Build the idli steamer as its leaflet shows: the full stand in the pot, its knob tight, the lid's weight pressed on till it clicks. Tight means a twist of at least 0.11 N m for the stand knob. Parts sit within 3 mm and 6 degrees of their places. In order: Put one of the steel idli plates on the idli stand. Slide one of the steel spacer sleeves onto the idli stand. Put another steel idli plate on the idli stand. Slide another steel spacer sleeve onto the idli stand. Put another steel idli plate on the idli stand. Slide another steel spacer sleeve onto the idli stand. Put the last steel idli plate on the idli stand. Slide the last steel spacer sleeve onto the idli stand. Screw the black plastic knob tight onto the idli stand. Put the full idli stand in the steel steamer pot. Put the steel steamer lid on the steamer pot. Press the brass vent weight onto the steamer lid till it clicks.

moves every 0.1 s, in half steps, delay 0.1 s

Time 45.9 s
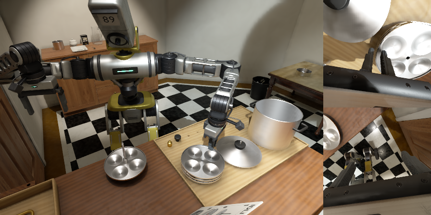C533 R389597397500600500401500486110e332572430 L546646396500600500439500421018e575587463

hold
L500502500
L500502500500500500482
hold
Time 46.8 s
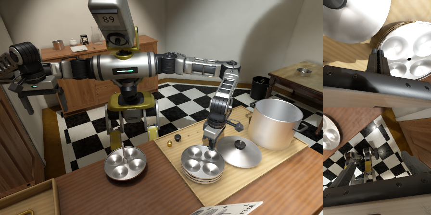C533 R389597397500600500401500486110e332572430 L546647397500600500439500421004e575587463

L495444496
L484424491e494476487
L459422479e486472464
L435432464e475474442
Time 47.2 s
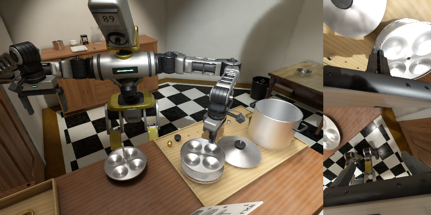C533 R389597397500600500401500486110e332571430 L544634395500600500439500421004e574584462

L419450455
L410460452
L406470452
L402476455
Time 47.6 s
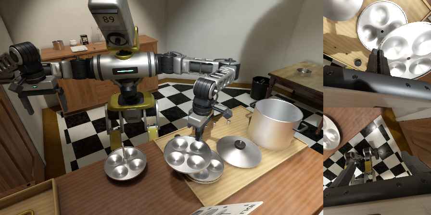C533 R389597397500600500401500486110e332572430 L526624386500600500439500421004e567580447

L400478461
L398478467e435478435
L396476474
L395476479
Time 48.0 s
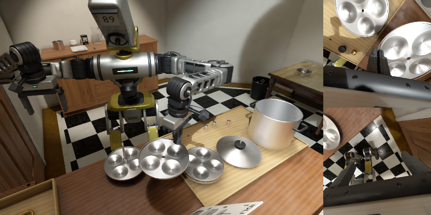C533 R389597397500600500401500486110e332571430 L505619378501600501439501421004e554576432

L393478487
L393478495
L392484497
L397492497e423486467
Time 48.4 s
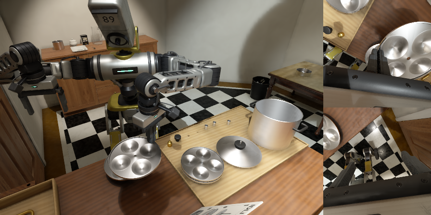C533 R389597397500600500401500486110e332571430 L482615375500600500439500421004e539573421

L421510497e438492476
L448522498
L476520499
hold
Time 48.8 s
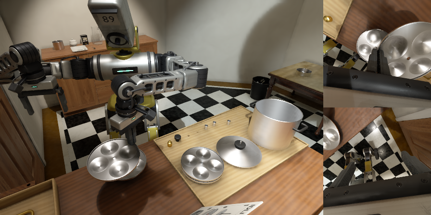C533 R389598397500600500401500486110e332571430 L466617375500600500439500421004e526572415

L500500500
hold
L501498504
L502500532498500501500
L506500563497500502500
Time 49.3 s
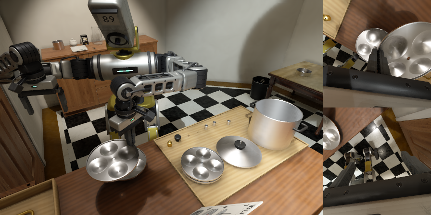C533 R389597397500600500401500486110e332571430 L466617375500600500439500421004e525572415

L511500584495500503500
L511500589496498505500
L508506574
L507510553
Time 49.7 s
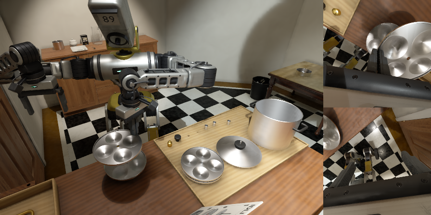C533 R389597397500600500401500486110e332571430 L468618391498600497439496421004e535573419

L503514529500500500500
L502518513
L501518504
L500518500
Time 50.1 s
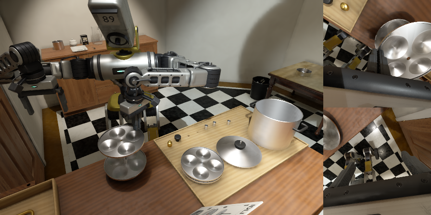C533 R389597397500600500401500486110e332571430 L469621399498600496439496421004e539575421

L500516500
L500514500498500501500
L502508499
hold
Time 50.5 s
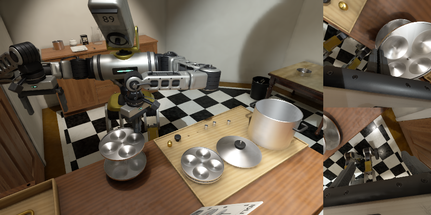C533 R389597397500600500401500486110e332571430 L469624399498600496439496421004e539577420

L500500500
hold
L500504500
L500530500e503508501
L500560500
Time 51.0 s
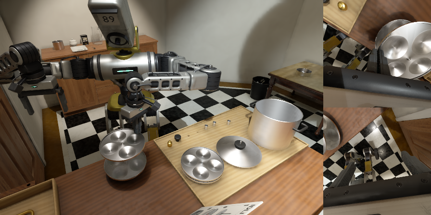C533 R389597397500600500401500486110e332571430 L469625399497600496439495421004e539577421

L500576500
L500574500
L500556500
L500536500500500500514
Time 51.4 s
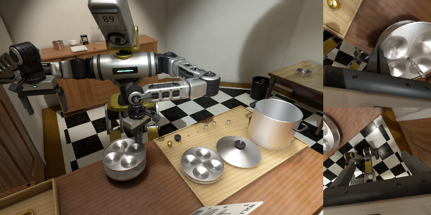C533 R389597397500600500401500486110e332571430 L469640399497600496439496421004e540584420

L499516498
hold
L500500500
hold
